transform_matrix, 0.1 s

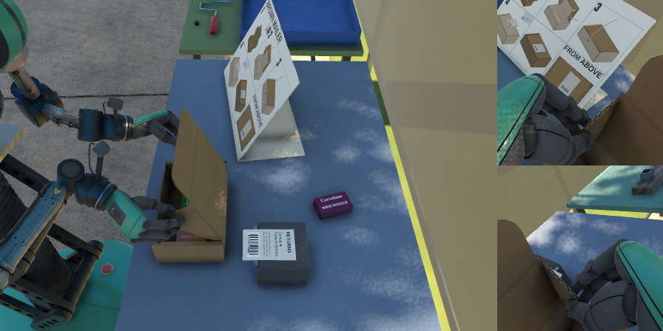R 507 -30 160, 72 45 -53, 53 -85 0, 0, tips 17 38 124, 21 55 126, 4 51 125, -12 50 121, -28 49 109. L 466 182 159, 84 -17 -52, -20 -98 -1, 0, tips 16 -40 124, 22 -57 127, 4 -54 124, -13 -48 121, -27 -49 110. Base. Camera 746 -468 876, -13 64 -76, 98 20 0
right matrix: 0.449 0.532 0.718 0.507 0.279 -0.847 0.453 -0.030 0.849 -0.004 -0.528 0.160; gripper: 0.000; thumb: 0.017 0.038 0.124; index: 0.021 0.055 0.126; middle: 0.004 0.051 0.125; ring: -0.012 0.050 0.121; little: -0.028 0.049 0.109
left matrix: 0.503 -0.201 0.841 0.466 -0.114 -0.979 -0.167 0.182 0.857 -0.012 -0.515 0.159; gripper: 0.000; thumb: 0.016 -0.040 0.124; index: 0.022 -0.057 0.127; middle: 0.004 -0.054 0.124; ring: -0.013 -0.048 0.121; little: -0.027 -0.049 0.110
base: 0.000 0.000 0.000

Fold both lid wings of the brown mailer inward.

right matrix: 0.503 0.547 0.669 0.496 0.321 -0.837 0.442 -0.032 0.802 -0.008 -0.597 0.137; thumb: 0.016 0.046 0.121; index: 0.020 0.047 0.123; middle: 0.004 0.048 0.123; little: -0.028 0.050 0.109
left matrix: 0.578 -0.211 0.788 0.456 -0.132 -0.977 -0.164 0.179 0.805 -0.009 -0.593 0.134; thumb: 0.016 -0.049 0.121; index: 0.021 -0.045 0.123; middle: 0.004 -0.052 0.123; ring: -0.012 -0.048 0.121
